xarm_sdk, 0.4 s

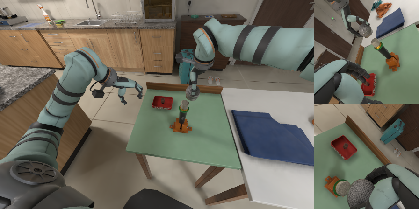R 530 59 267, -40 -9 -91, 90 18 -40, 50, tips 13 7 105, 18 70 105, 3 70 105. L 411 275 257, 1 0 -100, -79 61 -1, 50, tips 13 -8 104, 18 -70 105, 4 -71 105. Base. Camera 140 35 585, 62 30 -73, 39 -92 -5
right.set_servo_cartesian([530.3, 59.4, 266.6, -156.1, 0.3, 101.8])
right.set_gripper_position(530)
right.move_thumb(12.9, 6.8, 104.9)
right.move_index(18.1, 69.5, 105.1)
right.move_middle(3.0, 69.7, 105.2)
left.set_servo_cartesian([411.3, 275.3, 257.2, -179.5, 0.0, -127.6])
left.set_gripper_position(530)
left.move_thumb(12.5, -7.8, 104.4)
left.move_index(17.9, -70.4, 105.4)
left.move_middle(3.8, -70.8, 105.1)
base.move(0.0, 0.0, 0.0)

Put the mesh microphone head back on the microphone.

right.set_servo_cartesian([517.6, 81.8, 234.2, -156.0, -0.1, 104.8])
right.set_gripper_position(371)
right.move_thumb(14.8, 32.2, 101.5)
right.move_index(16.5, 52.7, 103.2)
right.move_middle(4.4, 61.9, 104.3)
left.set_servo_cartesian([391.3, 314.5, 257.8, -179.9, 0.2, -132.3])
left.set_gripper_position(526)
left.move_thumb(12.6, -7.9, 104.4)
left.move_index(17.9, -70.6, 105.4)
left.move_middle(3.8, -71.0, 105.1)
base.move(0.0, 0.1, 0.0)
